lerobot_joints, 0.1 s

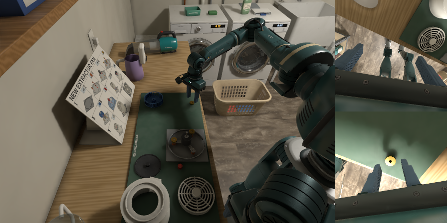R joints 77 100 -94 113 -94 73 -12, 301 -491 53, 1 1 -100, 41 -91 0, 42. L joints 115 41 -100 100 -70 94 -122, 449 172 261, 0 0 -100, 0 -100 0, 110. Torso joints 465. Base. Camera 605 225 709, -17 -69 -70, -97 25 -2
{"right_j1.pos": 77.4, "right_j2.pos": 100.3, "right_j3.pos": -94.2, "right_j4.pos": 112.6, "right_j5.pos": -94.1, "right_j6.pos": 73.4, "right_j7.pos": -11.5, "right_grip.pos": 38, "left_j1.pos": 115.1, "left_j2.pos": 40.7, "left_j3.pos": -99.5, "left_j4.pos": 99.9, "left_j5.pos": -70.2, "left_j6.pos": 93.8, "left_j7.pos": -121.6, "left_grip.pos": 100, "t1.pos": 465.2, "forward.pos": 0.0, "left.pos": 0.0, "turn_left.pos": 0.0}

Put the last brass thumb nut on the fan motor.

{"right_j1.pos": 76.0, "right_j2.pos": 99.4, "right_j3.pos": -95.6, "right_j4.pos": 112.1, "right_j5.pos": -95.0, "right_j6.pos": 70.8, "right_j7.pos": -11.0, "right_grip.pos": 38, "left_j1.pos": 115.1, "left_j2.pos": 40.7, "left_j3.pos": -99.5, "left_j4.pos": 99.9, "left_j5.pos": -70.2, "left_j6.pos": 93.8, "left_j7.pos": -121.6, "left_grip.pos": 100, "t1.pos": 465.2, "forward.pos": -0.1, "left.pos": 0.0, "turn_left.pos": 0.0}
